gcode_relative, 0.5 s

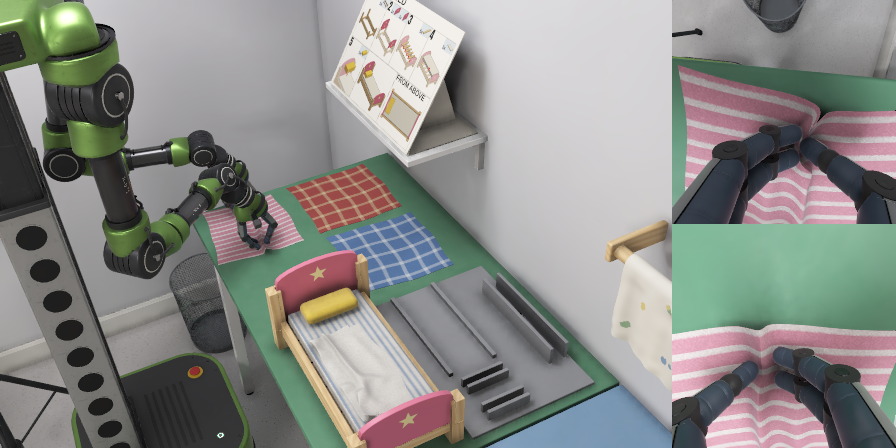R 387 5 9, -3 0 -100, -100 -1 3, 13, tips 0 -31 145, 12 -1 146, -12 -2 146. L 392 177 8, -3 0 -100, 100 1 -3, 0, tips 0 22 143, 12 6 144, -12 7 143. Base. Camera 22 -1592 1292, 28 74 -61, 91 -41 -8

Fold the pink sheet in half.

T1 G91 G1 X0.0 Y0.0 Z0.0 A0.0 B0.0 C0.0 S0.0
T1 M100 (thumb) 0.0 14.9 -2.9
T1 M100 (index) 0.0 -8.5 -4.5
T1 M100 (middle) 0.0 -7.7 -4.1
